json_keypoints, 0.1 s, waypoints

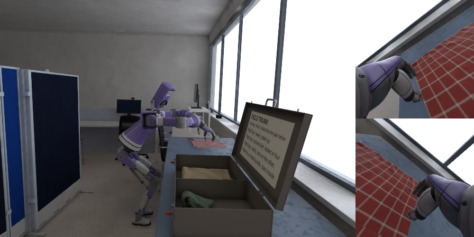R 636 -99 69, 5 1 -100, 99 12 5, 50, tips 15 15 124, 21 79 125, 4 80 125, -13 79 122. L 606 233 69, 4 0 -100, -99 -11 -4, 51, tips 15 -14 124, 21 -79 125, 4 -80 125, -13 -79 122. Base. Camera 307 -2293 543, 1 99 -12, 100 -1 3
{"right": {"points": [630.6, -100.7, 188.7, 601.5, -103.1, 67.2, 670.9, -94.9, 70.5], "thumb": [15.3, 15.0, 124.3], "index": [21.2, 79.4, 124.9], "middle": [3.9, 80.4, 125.2], "ring": [-12.7, 79.4, 121.7]}, "left": {"points": [600.5, 232.8, 189.0, 570.5, 229.3, 67.5, 641.0, 237.1, 70.6], "thumb": [15.1, -13.8, 124.4], "index": [21.0, -79.4, 125.4], "middle": [4.0, -80.4, 125.1], "ring": [-12.7, -79.4, 121.8]}, "base": [0.0, 0.0, 0.000]}

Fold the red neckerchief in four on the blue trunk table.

{"right": {"points": [630.9, -103.4, 169.0, 605.6, -105.3, 47.7, 667.6, -98.0, 50.7], "thumb": [15.2, 18.2, 123.8], "index": [21.2, 76.7, 125.0], "middle": [3.9, 78.5, 125.1], "ring": [-12.7, 78.9, 121.7]}, "left": {"points": [597.7, 231.7, 168.8, 571.7, 228.7, 47.6, 634.0, 235.4, 50.2], "thumb": [15.1, -18.4, 124.4], "index": [21.0, -77.7, 125.3], "middle": [4.0, -78.2, 125.1], "ring": [-12.7, -78.9, 121.8]}, "base": [0.0, -0.3, 0.000]}
